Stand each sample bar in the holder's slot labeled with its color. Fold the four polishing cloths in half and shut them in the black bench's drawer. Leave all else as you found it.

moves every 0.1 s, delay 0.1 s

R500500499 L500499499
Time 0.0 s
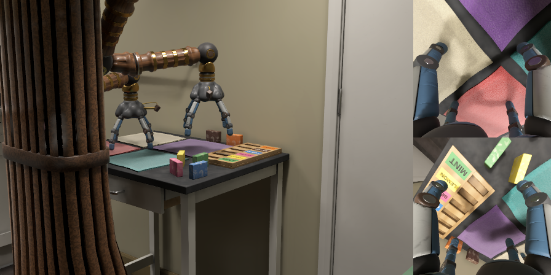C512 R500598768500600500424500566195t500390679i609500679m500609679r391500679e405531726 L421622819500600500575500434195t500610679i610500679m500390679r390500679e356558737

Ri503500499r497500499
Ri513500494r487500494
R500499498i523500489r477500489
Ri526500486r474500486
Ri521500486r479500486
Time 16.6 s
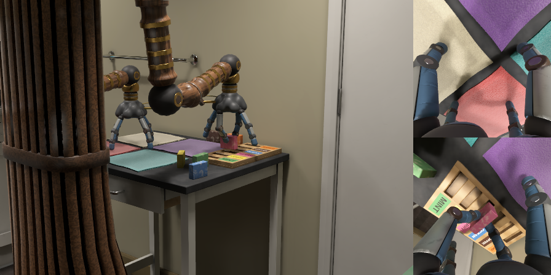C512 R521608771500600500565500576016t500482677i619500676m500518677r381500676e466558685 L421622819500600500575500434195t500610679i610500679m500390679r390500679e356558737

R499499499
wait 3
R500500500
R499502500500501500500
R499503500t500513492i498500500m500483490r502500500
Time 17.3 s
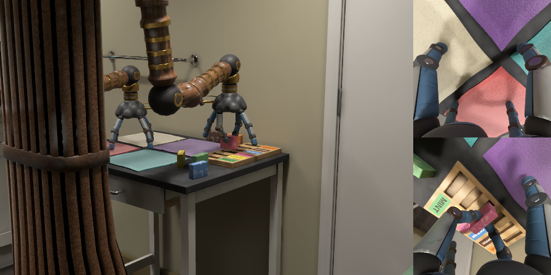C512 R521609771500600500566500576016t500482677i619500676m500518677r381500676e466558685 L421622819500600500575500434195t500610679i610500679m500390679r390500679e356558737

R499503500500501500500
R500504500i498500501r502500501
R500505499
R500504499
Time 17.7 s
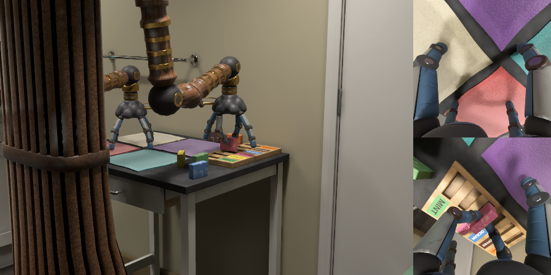C512 R521611772500600500567500575016t500482677i617500676m500518677r383500676e466558685 L421622819500600500575500434195t500610679i610500679m500390679r390500679e356558737

R499504499
R499504499
R499504499
R499505499
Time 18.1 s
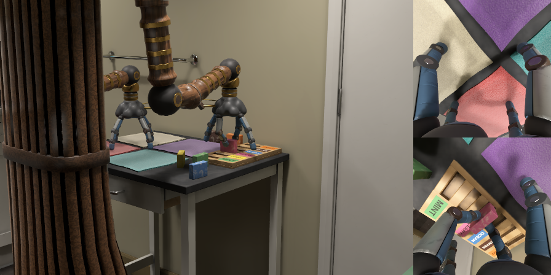C512 R521613772500600500567500575016t500483677i617500677m500518677r383500677e466558685 L421622819500600500575500434195t500610679i610500679m500390679r390500679e356558737

R499505499
R499504499
R499503498
R499502498
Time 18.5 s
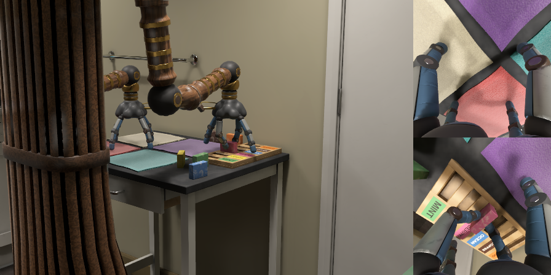C512 R521615772500600500567500575016t500483677i617500677m500518677r383500677e465558684 L421622819500600500575500434195t500610679i610500679m500390679r390500679e356558737

R499501499
hold
R499500499
R499499499
hold
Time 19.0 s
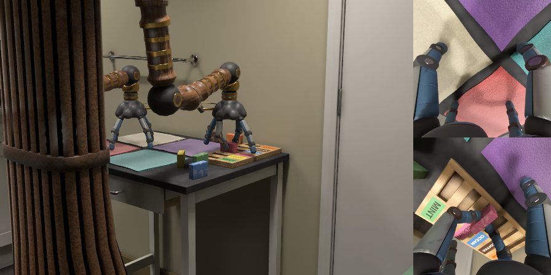C512 R521616772500600500567500575016t500483677i617500677m500519677r383500677e465558684 L421622819500600500575500434195t500610679i610500679m500390679r390500679e356558737

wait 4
Rt500510494i499500500m500485492r501500500
Rt500504498m500494497
Rt500499500i501500500m500501500r499500500
Rt500499500i501500500m500501500r499500500
Rt500498500m500501500
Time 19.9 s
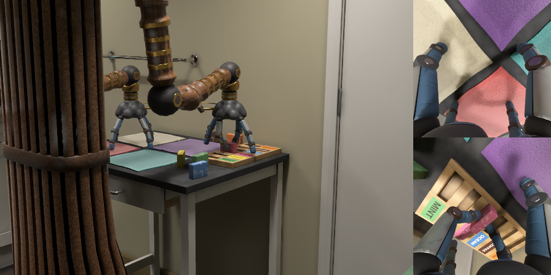C512 R521615772500600500567500575018t500482677i616500677m500520678r384500677e465558684 L421622819500600500575500434195t500610679i610500679m500390679r390500679e356558737

Rt500498500m500501500
Rt500497500m500502500
Rt500498500m500502499
hold
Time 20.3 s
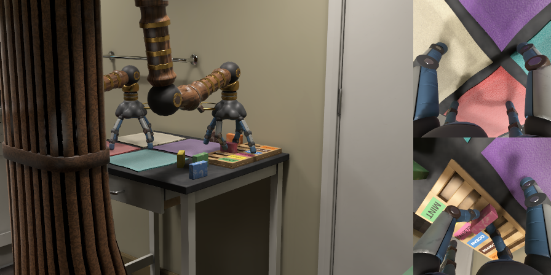C512 R521615772500600500567500575024t500479677i617500677m500523678r383500677e465558684 L421622819500600500575500434195t500610679i610500679m500390679r390500679e356558737

Rt500499500i505500497m500501500r495500497
Rt500498501i516500491m500502501r484500491
Rt500497501i517500490r483500490
Rt500497501i516500489m500502501r484500489
Ri514500490r486500490
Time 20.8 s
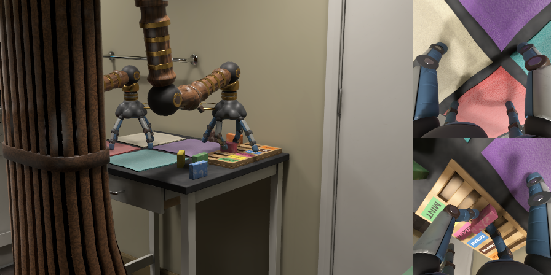C512 R521615772500600500567500575028t500476678i630500670m500524678r370500670e465558684 L421622819500600500575500434195t500610679i610500679m500390679r390500679e356558737

Ri511500491r489500491
Rt500499501i507500494r493500494
R500495499
R500490499i502500498r498500498
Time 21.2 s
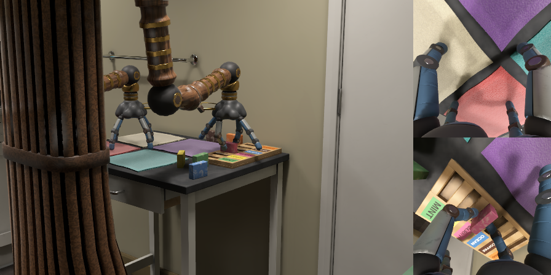C512 R521615772500600500567500575032t500474678i644500659m500525678r356500659e465558684 L421622819500600500575500434195t500610679i610500679m500390679r390500679e356558737

R499485499
R499481499t500498500m500503501
R499476499500501500500t500495500m500506501
R499475498500502500500t500495500
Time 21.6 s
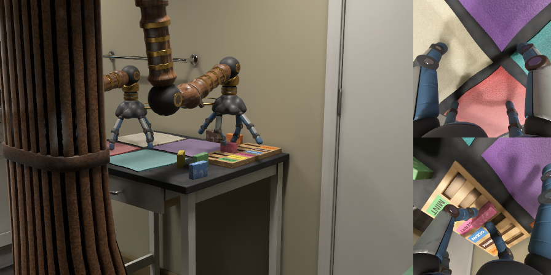C512 R521609772500600500567500575033t500473679i646500657m500526679r354500657e466558685 L421622819500600500575500434195t500610679i610500679m500390679r390500679e356558737

R496482494500505500500m500504500
R493491490500510500500
R491497486500513500500
R490499484499514500500
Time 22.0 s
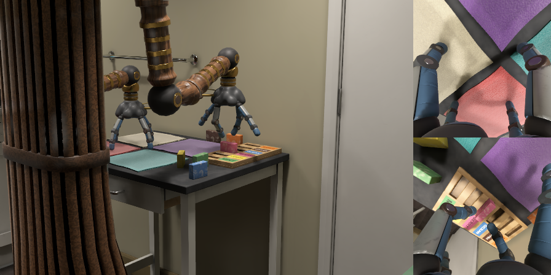C512 R519602769500600501573499569043t500468679i646500657m500531679r354500657e465558684 L421622819500600500575500434195t500610679i610500679m500390679r390500679e356558737

R489500484499515500500
R489500484500515500500
R489500484500515500500
R490500484500515501500
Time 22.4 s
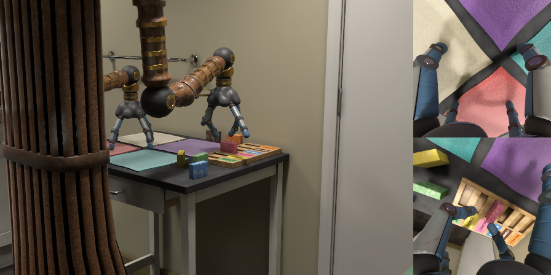C512 R515602763501600500586499551044t500468679i646500657m500532679r354500657e460559678 L421622819500600500575500434195t500610679i610500679m500390679r390500679e356558737

R490499485500515501500
R490499484500516500500
R490500484500515500500
R489500484499515500500
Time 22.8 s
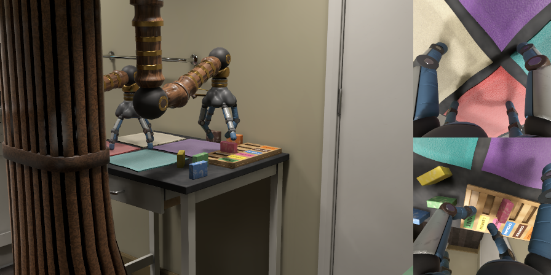C512 R510602756500600501596500529044t500468679i646500657m500532679r354500657e454559673 L421622819500600500575500434195t500610679i610500679m500390679r390500679e356558737

R489500484499515500500
R489499484500515500500
R489500485500515500500
R490500485500515500500
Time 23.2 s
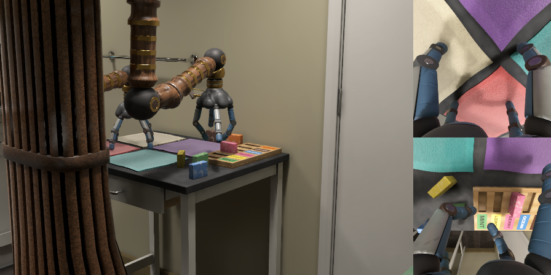C512 R506602749500600500600500506044t500468679i646500657m500532679r354500657e448559667 L421622819500600500575500434195t500610679i610500679m500390679r390500679e357558737

R490500484500515500500
R490499484500515500500
R489500484500515500500
R489500484500515500500
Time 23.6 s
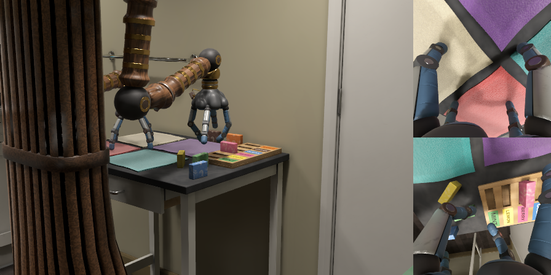C512 R502602743500600500598500482044t500468679i646500657m500532679r354500657e442558661 L421622819500600500575500434195t500610679i610500679m500390679r390500679e357558737

R490499484500515500500
R490499484500515500500
R489500484499515500500
R489500485499515500500
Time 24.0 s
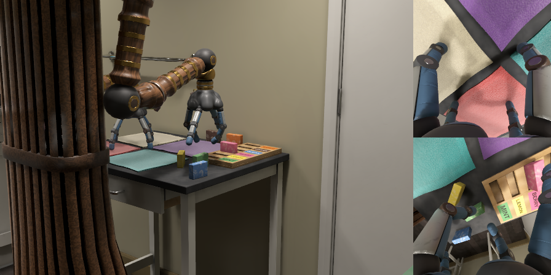C512 R497602736500600501592500460044t500468679i646500657m500532679r354500657e435556656 L421622819500600500575500434195t500610679i610500679m500390679r390500679e357558737

R491503486500513500500
R493507489500510500500
R495516493500506500500
R498524496
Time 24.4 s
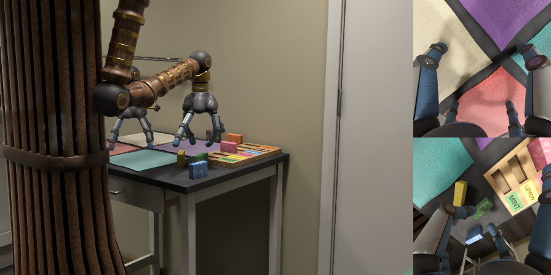C512 R493603731500600500582500443044t500468679i646500657m500532679r354500657e428554652 L421622819500600500575500434195t500610679i610500679m500390679r390500679e357558737

R500525498500501500500
R500521499
R499516500
R499512499
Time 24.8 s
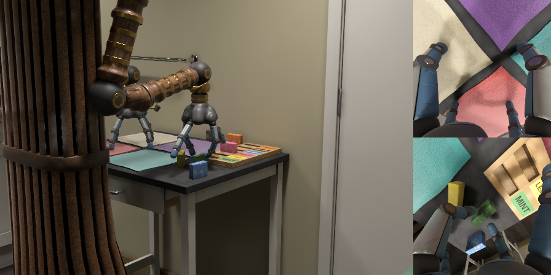C512 R493613730500600500580500440044t500468679i646500657m500532679r354500657e426553651 L421622819500600500575500434195t500610679i610500679m500390679r390500679e357558737

R499507499
hold
hold
Rt500503500m500497500
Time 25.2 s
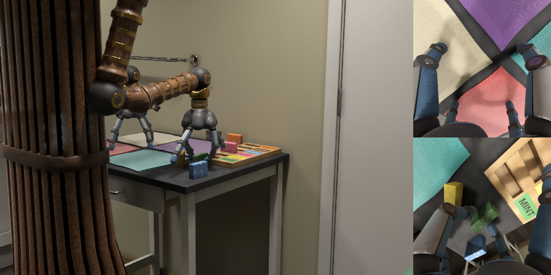C512 R493617730500600500580500440044t500468679i646500657m500532679r354500657e425553651 L421622819500600500575500434195t500610679i610500679m500390679r390500679e357558737

Rt500509500m500492500
Rt500513500m500488500
Rt500513500m500487500
Rt500502499m500495499
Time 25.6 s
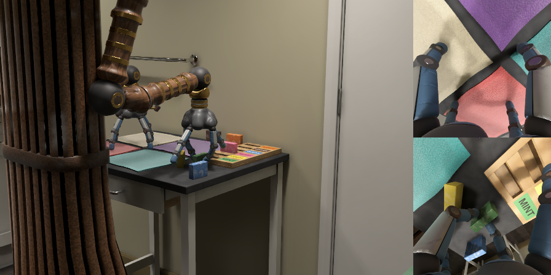C512 R493617730500600500580500441025t500479679i646500657m500523680r354500657e425553651 L421622819500600500575500434195t500610679i610500679m500390679r390500679e357558737

Rt500507496i497500503m500490495r503500503
Rt500513493i495500505m500483490r505500505
Rt500518490i492500506m500477486r508500506
Rt500516491i492500506r508500506
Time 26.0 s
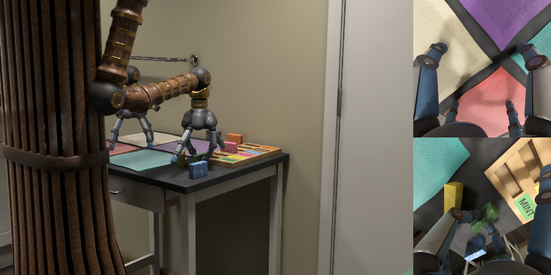C512 R493617730500600500580500441017t500483678i643500660m500519679r357500660e425553651 L421622819500600500575500434195t500610679i610500679m500390679r390500679e357558737

Ri492500506r508500506
Rt500514492i492500505r508500505
Ri492500505r508500505
Ri492500505r508500505
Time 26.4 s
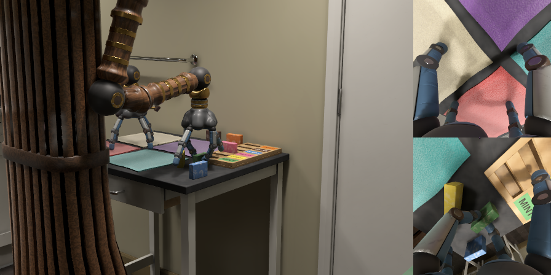C512 R493617730500600500580500441016t500483678i632500668m500519678r368500668e425553651 L421622819500600500575500434195t500610679i610500679m500390679r390500679e357558737

Ri492500505r508500505
Ri492500505r508500505
Ri491500504r509500504
R500495499
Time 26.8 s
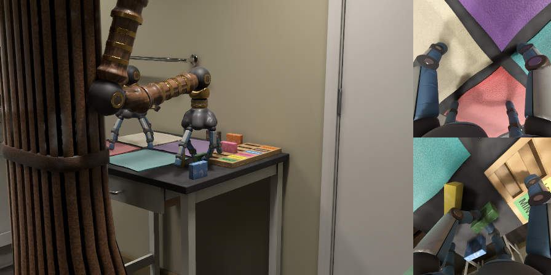C512 R493617730500600500580500441016t500483678i622500674m500519678r378500674e425553651 L421622819500600500575500434195t500610679i610500679m500390679r390500679e357558737

R500490499500499500500i495500502r505500502
R500484500
R499480500
R499476499500499500500
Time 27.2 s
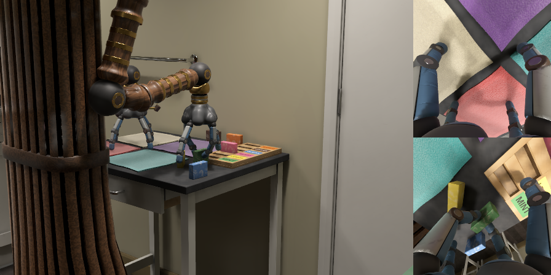C512 R493612730500600500581500441016t500483678i616500676m500519678r384500676e426553651 L421622819500600500575500434195t500610679i610500679m500390679r390500679e357558737

R500472499
R501472500500497500500
R501475502500495500500
R502484504500491500500
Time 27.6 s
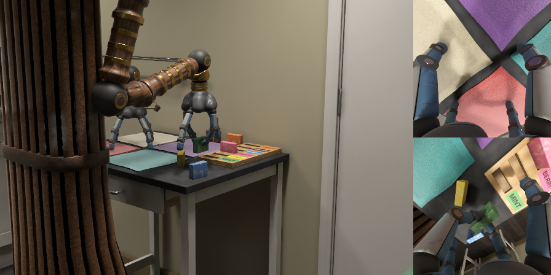C512 R493601730500600500583500444016t500483678i616500677m500519678r384500677e427553652 L421622819500600500575500434195t500610679i610500679m500390679r390500679e357558737

R503494506499487500500
R504499507499485501500
R504500507500485501500
R504499507501485500500
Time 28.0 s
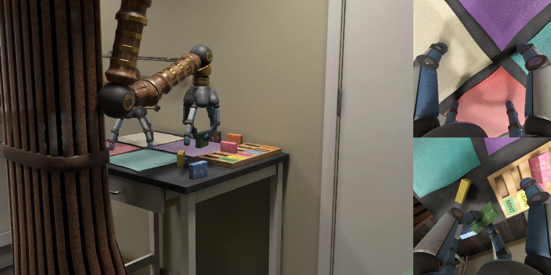C512 R495598733500600499592500462016t500483678i616500677m500519678r384500677e432555654 L421622819500600500575500434195t500610679i610500679m500390679r390500679e357558737

R503499507500485500500
R503500507500485500500
R504500507500485500500
R504499507500485500500
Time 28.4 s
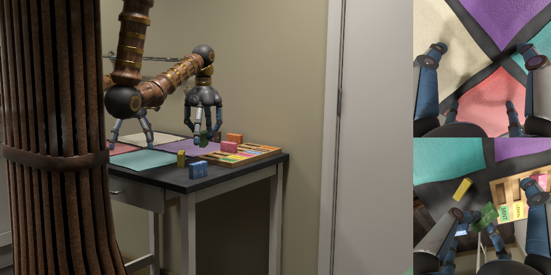C512 R496598737500600500599500484016t500483678i616500677m500519678r384500677e437556656 L421622819500600500575500434195t500610679i610500679m500390679r390500679e357558737

R504499507501486500500
R504499508501486500500
R503499508500485500500
R503499507500485500500
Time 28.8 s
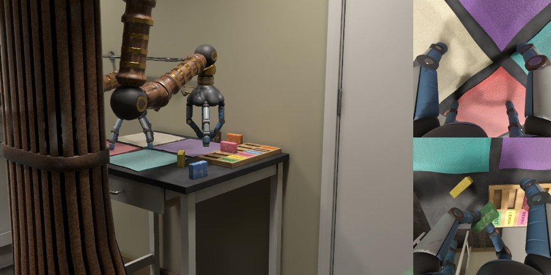C512 R498598740500600500600500506016t500483678i616500677m500519678r384500677e441557658 L421622819500600500575500434195t500610679i610500679m500390679r390500679e357558737

R504499506500485500500
R504499507500485500500
R503500507500485500500
R504500507501485499500
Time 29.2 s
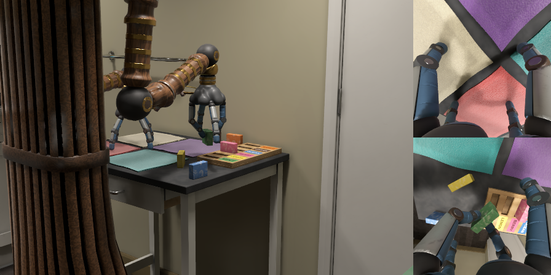C512 R500598744500600500596501529016t500483678i616500677m500519678r384500677e445558661 L421622819500600500575500434195t500610679i610500679m500390679r390500679e357558737

R504499507501485499500
R503499507500485500500
R503499507500485500500
R504499508500485500500
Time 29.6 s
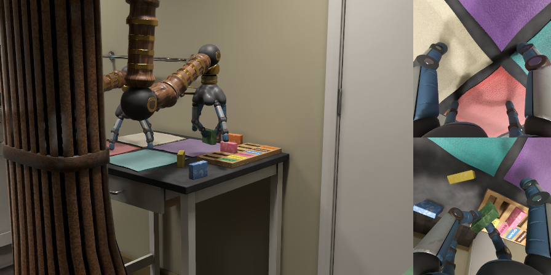C512 R502598747500600500586500551016t500483678i616500677m500519678r384500677e447559663 L421622819500600500575500434195t500610679i610500679m500390679r390500679e357558737

R504499508500485500500
R503499507500486500500
R503500506500488500500
R503506504500491500500
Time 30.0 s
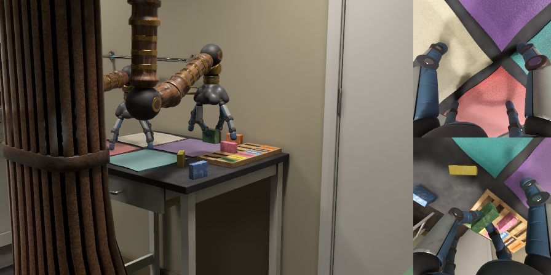C512 R504598751500600500573500569016t500483678i616500677m500519678r384500677e451559666 L421622819500600500575500434195t500610679i610500679m500390679r390500679e357558737

R501513502501494500500
R500518500
R499519499
R499516499
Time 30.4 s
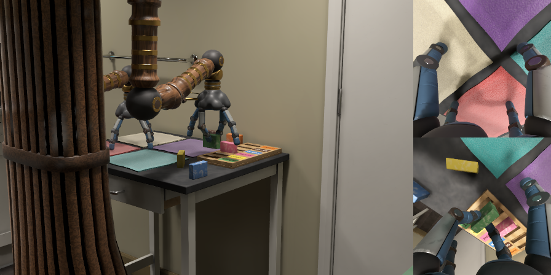C512 R504604752500600500567500574016t500483678i616500677m500519678r384500677e451559666 L421622819500600500575500434195t500610679i610500679m500390679r390500679e357558737

R500512499
R500506499
hold
hold
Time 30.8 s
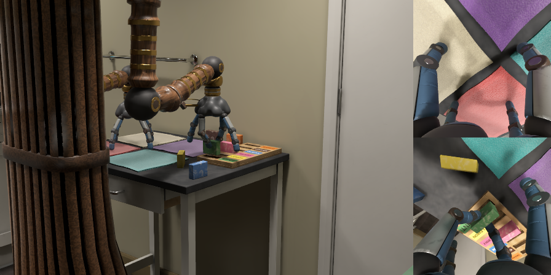C512 R504609752500600500568500574016t500483678i616500677m500519678r384500677e450559665 L421622819500600500575500434195t500610679i610500679m500390679r390500679e357558737

R499500499
hold
R499502499500499500500
R499503499
R499504498
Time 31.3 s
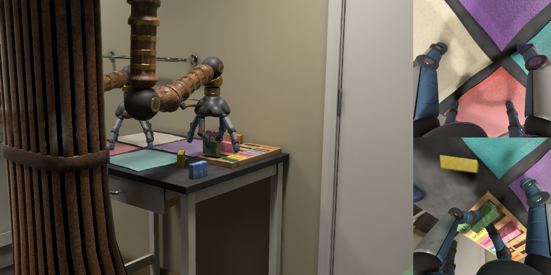C512 R504610752500600500567500574016t500483678i616500677m500519678r384500677e450559665 L421622819500600500575500434195t500610679i610500679m500390679r390500679e357558737

R499504498
R499504499
R499505499
R499505499
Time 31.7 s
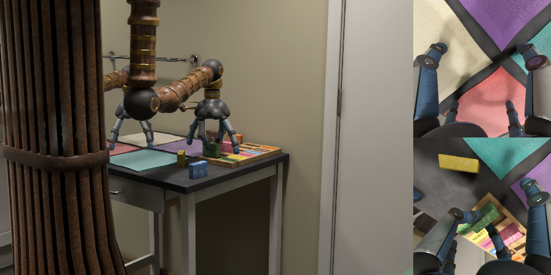C512 R504612752500600500567500574016t500483678i616500677m500519678r384500677e449559664 L421622819500600500575500434195t500610679i610500679m500390679r390500679e357558737

R499505499
R499505499
R499504499
R499504499
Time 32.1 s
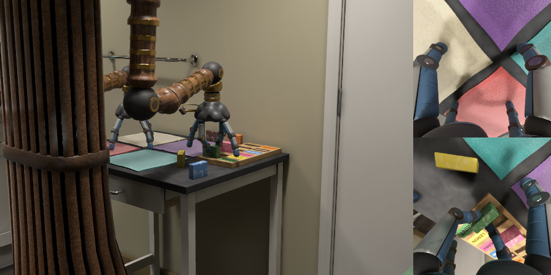C512 R504614752500600500567500574016t500483678i616500677m500519678r384500677e449559664 L421622819500600500575500434195t500610679i610500679m500390679r390500679e357558737

R499503499
R499502499
R499499499
R499498499
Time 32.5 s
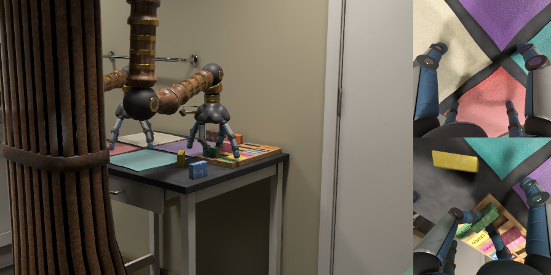C512 R504615752500600500567500574016t500483678i616500677m500519678r384500677e449559664 L421622819500600500575500434195t500610679i610500679m500390679r390500679e357558737

hold
hold
hold
hold
Rt500507496m500488494
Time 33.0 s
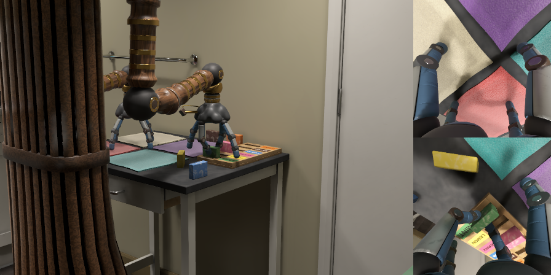C512 R504615752500600500567500574016t500483678i616500677m500519678r384500677e449559664 L421622819500600500575500434195t500610679i610500679m500390679r390500679e357558737

Rt500500499m500499500
Rt500499500m500501500
R499500499t500499500m500502500
Rt500498500m500502499
Rt500497500m500502499
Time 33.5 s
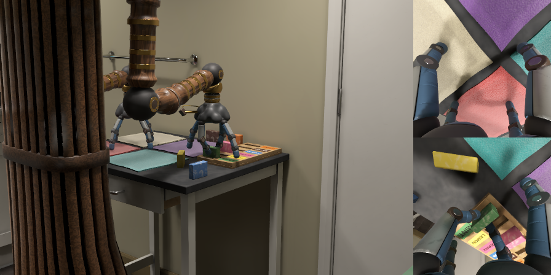C512 R504615752500600500567500574021t500481678i616500677m500522679r384500677e449559664 L421622819500600500575500434195t500610679i610500679m500390679r390500679e357558737

Rt500494500i513500494m500505500r487500494
Ri517500491r483500491
Rt500496500i517500490r483500490
Ri516500489m500501500r484500489
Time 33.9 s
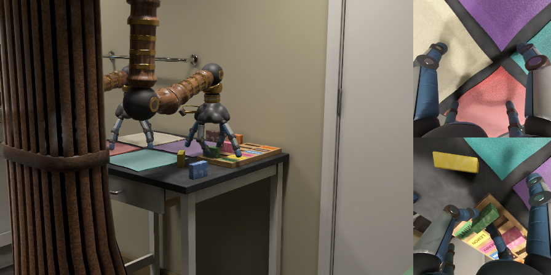C512 R504615752500600500567500574031t500475678i629500670m500526679r371500670e449559664 L421622819500600500575500434195t500610679i610500679m500390679r390500679e357558737

Ri513500490r487500490
Ri509500493r491500493
Ri505500496r495500496
hold
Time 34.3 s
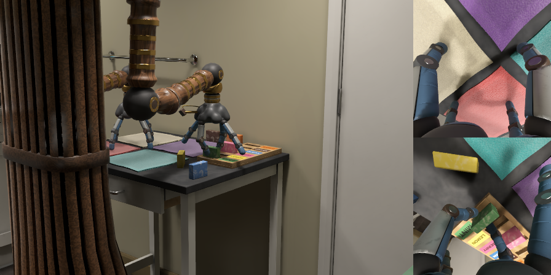C512 R504615752500600500567500574033t500474678i645500658m500526679r355500658e449559664 L421622819500600500575500434195t500610679i610500679m500390679r390500679e357558737

Ri501500499r499500499
R499496499
R499491499
R500484499t500494500m500505500
R500477500i502500498r498500498
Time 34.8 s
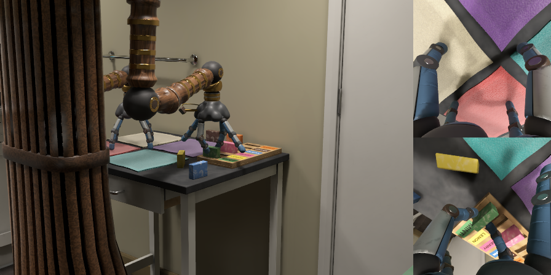C512 R504613751500600500567500574033t500474678i644500659m500527679r356500659e449559664 L421622819500600500575500434195t500610679i610500679m500390679r390500679e357558737

R498475499499502500500
R494477497499505500500
R490483495500508500500i503500497r497500497
R486492493500512500500
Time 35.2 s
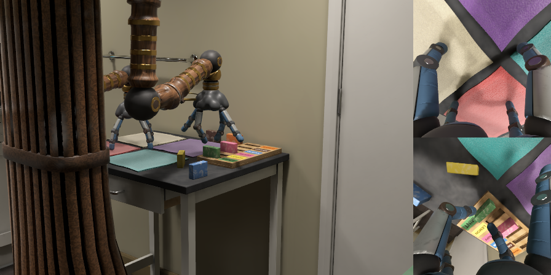C512 R503603751500600500571500571043t500468678i644500660m500531679r356500660e450559665 L421622819500600500575500434195t500610679i610500679m500390679r390500679e357558737

R484498492500515500500
R483500492500516500500
R483500492500515500500
R483500492500515500500
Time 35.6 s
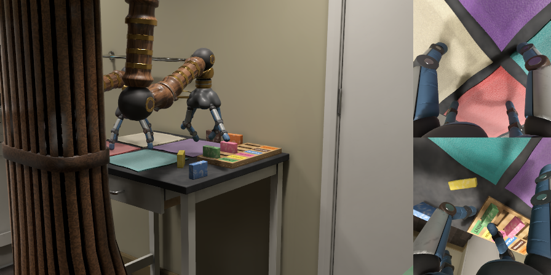C512 R496602748500600500585500553043t500468678i644500660m500531679r356500660e446558661 L421622819500600500575500434195t500610679i610500679m500390679r390500679e357558737

R483500492500516500500
R483500491500516500500
R483499492500515500500
R483499492500515500500
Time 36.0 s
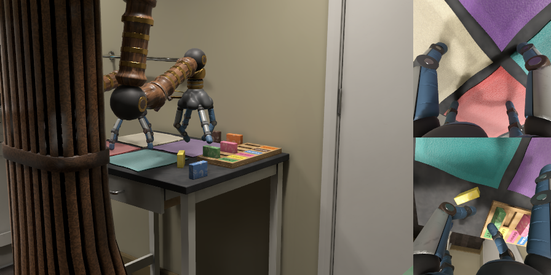C512 R488602744501600500595499531043t500468678i644500660m500531679r356500660e441557656 L421622819500600500575500434195t500610679i610500679m500390679r390500679e357558737

R483500492500515500500
R483500491500515501500
R483500492500515501500
R483500492500515500500
